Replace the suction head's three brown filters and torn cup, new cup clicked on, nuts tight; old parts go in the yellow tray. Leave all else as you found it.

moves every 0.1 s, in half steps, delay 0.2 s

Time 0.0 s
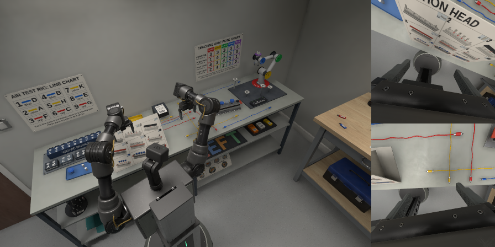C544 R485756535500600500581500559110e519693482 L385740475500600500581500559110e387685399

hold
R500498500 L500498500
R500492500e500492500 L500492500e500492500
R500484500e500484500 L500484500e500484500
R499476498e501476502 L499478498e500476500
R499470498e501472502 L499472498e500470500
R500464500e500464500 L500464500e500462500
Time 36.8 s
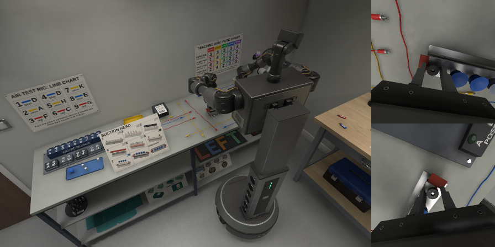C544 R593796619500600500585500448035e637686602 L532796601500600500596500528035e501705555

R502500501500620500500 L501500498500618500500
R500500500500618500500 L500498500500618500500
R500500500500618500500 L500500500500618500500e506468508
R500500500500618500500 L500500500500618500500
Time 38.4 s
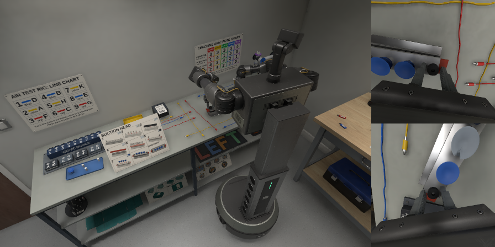C544 R593796619500600500424500565035e646705600 L532796601500600500401500488035e505689560

R503500500500618500500e500500500 L501500498500616500500e497498500
R500500500500618500500e500502500 L500500500500618500500e500498500
R500498500500618500500e500498500 L499498502500618500500e500498500
R498500499500618500500e500502500 L500500500498618499500e501502498
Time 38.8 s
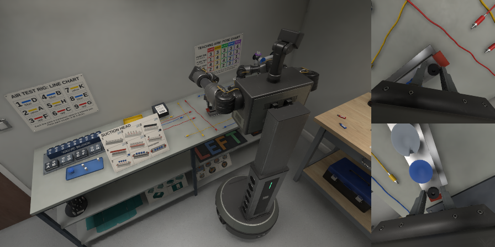C544 R593796619500600500497500600035e646705600 L532796601500600500424500565035e506689560

R500498500500618500500e500500500 L498500499498618499500e498500499
R501500498500618500500e500500500 L500500497500618500500
R500498500500612500500e500500500 L500498500500612500500e509484505
R500500500500572500500 L502498501500572500500
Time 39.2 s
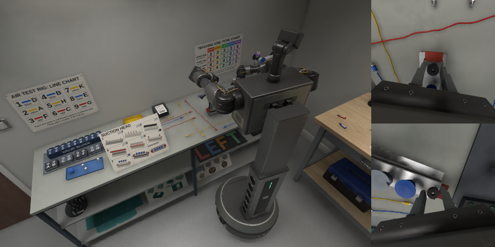C544 R593796619500600500572500570035e646705600 L532797601500600500497500600035e506689560

R500500500499530502500 L500500500500530500500
R500500500
R500500500500500500487 L501500498500500500487
L501500498
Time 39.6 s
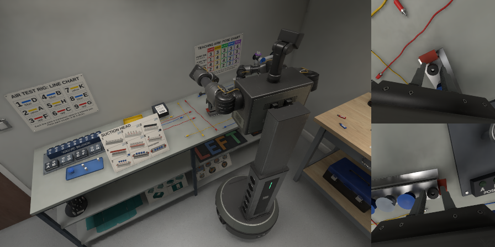C544 R593796619500600500595500533035e646705600 L532796602500600500539500592035e507686561

hold
R501500498
hold
hold
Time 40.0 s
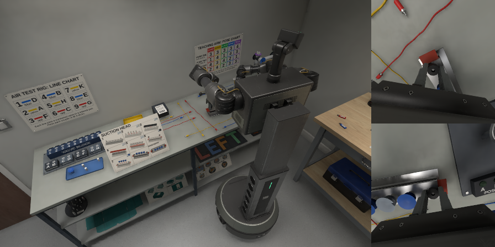C544 R593796619500600500594500533026e646705600 L532796601500600500539500592026e507686561

R501500498500454500500 L500500500500454500500
R501500498500406500500 L500500500500406500500
R501500498500382500500e492470506 L500500500500382500500
R501500498500382500500 L500500500500382500500
R501500498500382500500 L500500500500382500500
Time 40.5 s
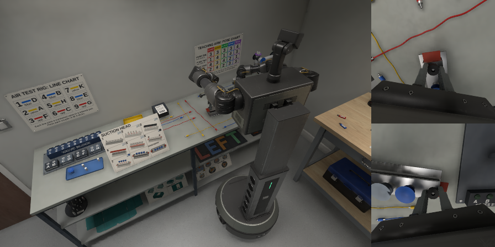C544 R593796619500600500573500568026e646704601 L532796601500600500499500600026e506689560

R501500498501382498500 L500500500500382500500
R501500498501382498500e487468502 L500500500500382500500
R501500498500382500500 L500500500500384500500
R501500498500382500500 L500500500500382500500
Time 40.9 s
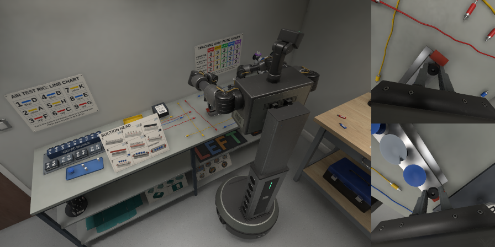C544 R593796619500600500499500600026e644698601 L532796601500600500425500566026e503695558

R501500498500382500500 L500500500500382500500
R501500498500382500500e479466500 L500500500500382500500
R501500498501382498500 L500500500502384501500
R501500498501382498500e489482498 L500500500502382501500
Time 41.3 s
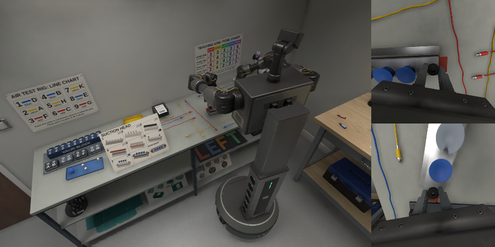C544 R593796619500600500426500567026e641692602 L532796602500600500401500490026e501701556

R501500498500382500500e500498500 L500500500500382500500e500510497
R501500498500384500500e504506501 L500500500500382500500e500502500
R500500500500382500500e503504500 L500500500500382500500e500498500
R500500500500382500500e500502500 L500500500500382500500e502500501
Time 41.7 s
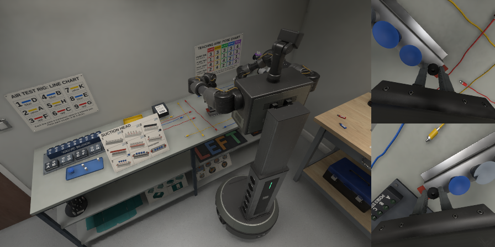C544 R593796619500600500401500490026e638688602 L532796601500600500441500419026e501705555

R500500500500382500500e500498500 L500500500500382500500e502498501
R500500500500382500500e500500500 L500500500500382500500e500500500
R500500500500382500500e502502501 L500500500500382500500e502498501
R500500500500384500500e500500500 L500500500500384500500e500500500
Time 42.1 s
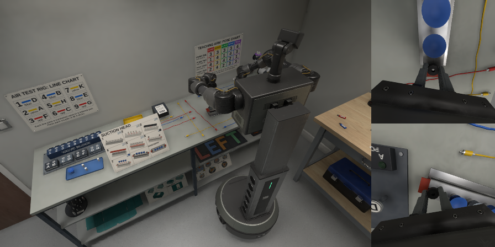C544 R593796619500600500441500419026e639688602 L532796601500600500520500402026e501705555

R500500500500382500500e500500500 L500500500500382500500e500500500
R500500500500382500500e500500500 L500500500500382500500e500502500
R500500500500382500500e500502500 L500500500500382500500e502500501
R500500500500382500500e497496500 L500500500500382500500e502498501
